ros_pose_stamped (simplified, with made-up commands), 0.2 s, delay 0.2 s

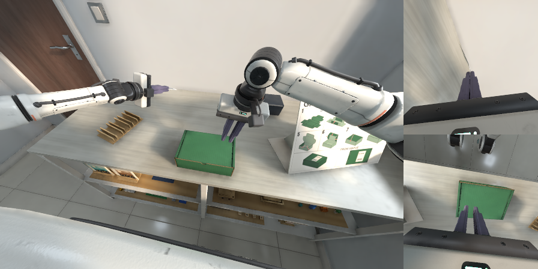R 467 -16 944, 10 14 -98, -1 99 14, 16. L 711 309 960, 87 -28 -40, 39 -12 91, 0. Base. Head 11 49. Camera 147 15 1314, 64 13 -75, 19 -98 0
right_pose: {position: {x: 0.4673, y: -0.0163, z: 0.9438}, orientation: {x: -0.003, y: 0.996, z: 0.070, w: 0.051}}
right_gripper: {position: 0.0157}
left_pose: {position: {x: 0.7115, y: 0.3093, z: 0.9598}, orientation: {x: 0.677, y: 0.494, z: 0.321, w: 0.441}}
left_gripper: {position: 0.0002}
base: {forward: 0.0000, left: 0.0000, turn_left: 0.000}
head: {pan: 0.193, tilt: 0.855}

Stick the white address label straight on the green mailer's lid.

right_pose: {position: {x: 0.4970, y: -0.0188, z: 0.9448}, orientation: {x: 0.001, y: 0.995, z: 0.092, w: 0.041}}
left_pose: {position: {x: 0.6794, y: 0.2801, z: 0.9576}, orientation: {x: 0.683, y: 0.470, z: 0.302, w: 0.470}}
left_gripper: {position: 0.0000}
base: {forward: 0.0000, left: 0.0000, turn_left: 0.001}
